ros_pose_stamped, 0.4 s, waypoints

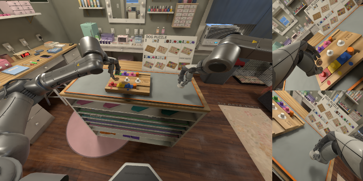R 572 -254 975, 4 1 -100, 99 13 4, 8, tips 16 37 134, 26 61 135, 6 62 135, -11 47 60. L 625 161 981, 3 -1 -100, -96 26 -4, 34, tips 15 -26 134, 26 -76 135, 7 -76 135, -11 -43 71. Camera 137 3 1324, 71 3 -70, 5 -100 0
right_pose: {position: {x: 0.5718, y: -0.2544, z: 0.9753}, orientation: {x: 0.658, y: 0.752, z: 0.015, w: 0.011}}
right_gripper: {position: 0.0081}
right_thumb: {thumb_x: 0.0164, thumb_y: 0.0372, thumb_z: 0.1336}
right_index: {index_x: 0.0260, index_y: 0.0606, index_z: 0.1352}
right_middle: {middle_x: 0.0065, middle_y: 0.0624, middle_z: 0.1349}
right_ring: {ring_x: -0.0111, ring_y: 0.0470, ring_z: 0.0601}
left_pose: {position: {x: 0.6250, y: 0.1611, z: 0.9813}, orientation: {x: -0.608, y: 0.794, z: -0.014, w: 0.011}}
left_gripper: {position: 0.0338}
left_thumb: {thumb_x: 0.0145, thumb_y: -0.0257, thumb_z: 0.1337}
left_index: {index_x: 0.0258, index_y: -0.0759, index_z: 0.1353}
left_middle: {middle_x: 0.0066, middle_y: -0.0756, middle_z: 0.1351}
left_ring: {ring_x: -0.0111, ring_y: -0.0431, ring_z: 0.0709}

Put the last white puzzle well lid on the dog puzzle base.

right_pose: {position: {x: 0.5956, y: -0.1502, z: 0.9760}, orientation: {x: 0.658, y: 0.752, z: 0.018, w: 0.014}}
right_gripper: {position: 0.0000}
right_thumb: {thumb_x: 0.0154, thumb_y: 0.0561, thumb_z: 0.1267}
right_index: {index_x: 0.0235, index_y: 0.0502, index_z: 0.1315}
right_middle: {middle_x: 0.0058, middle_y: 0.0530, middle_z: 0.1309}
right_ring: {ring_x: -0.0111, ring_y: 0.0471, ring_z: 0.0601}
left_pose: {position: {x: 0.6513, y: 0.2597, z: 1.0096}, orientation: {x: -0.609, y: 0.793, z: -0.014, w: 0.012}}
left_gripper: {position: 0.0340}
left_thumb: {thumb_x: 0.0147, thumb_y: -0.0256, thumb_z: 0.1336}
left_middle: {middle_x: 0.0066, middle_y: -0.0763, middle_z: 0.1351}
left_ring: {ring_x: -0.0111, ring_y: -0.0432, ring_z: 0.0707}
